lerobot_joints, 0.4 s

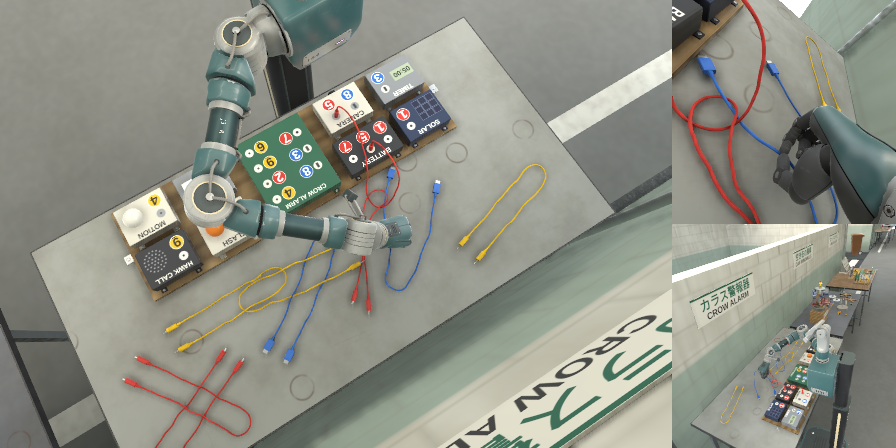R joints 88 46 -106 96 -70 41 141, 531 -72 17, 0 -1 -100, 24 97 -1, 0, tips 18 38 107, 20 51 108, 7 44 65, -9 40 58, -21 40 53. Torso joints 658. Base. Camera 668 -335 1187, -20 13 -97, 56 83 0
{"j1.pos": 87.8, "j2.pos": 45.9, "j3.pos": -106.2, "j4.pos": 95.7, "j5.pos": -70.4, "j6.pos": 41.2, "j7.pos": 141.1, "grip.pos": 0, "thumb_x.pos": 17.6, "thumb_y.pos": 38.5, "thumb_z.pos": 106.9, "index_x.pos": 19.9, "index_y.pos": 51.2, "index_z.pos": 108.2, "middle_x.pos": 6.5, "middle_y.pos": 43.6, "middle_z.pos": 65.4, "ring_x.pos": -9.4, "ring_y.pos": 39.9, "ring_z.pos": 58.3, "little_x.pos": -20.9, "little_y.pos": 39.8, "little_z.pos": 52.8, "t1.pos": 658.1, "forward.pos": 0.0, "left.pos": 0.0, "turn_left.pos": 0.0}

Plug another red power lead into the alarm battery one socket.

{"j1.pos": 90.4, "j2.pos": 39.6, "j3.pos": -104.6, "j4.pos": 81.6, "j5.pos": -69.1, "j6.pos": 42.8, "j7.pos": 148.3, "grip.pos": 0, "thumb_x.pos": 19.1, "thumb_y.pos": 50.3, "thumb_z.pos": 99.5, "index_x.pos": 21.2, "index_y.pos": 39.7, "index_z.pos": 100.3, "middle_x.pos": 6.5, "middle_y.pos": 44.6, "middle_z.pos": 63.0, "ring_x.pos": -10.4, "ring_y.pos": 41.0, "ring_z.pos": 57.4, "little_x.pos": -21.2, "little_y.pos": 41.3, "little_z.pos": 50.8, "t1.pos": 658.1, "forward.pos": -0.2, "left.pos": -0.1, "turn_left.pos": 0.0}
